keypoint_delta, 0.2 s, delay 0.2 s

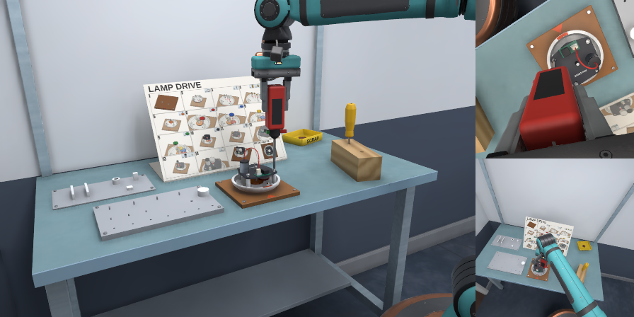R 88 179 940, -1 100 2, -99 -1 -16, 42. Base. Camera 410, -1 32 95, 100 3 0

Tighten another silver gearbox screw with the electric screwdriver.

R499509501491500497510500500
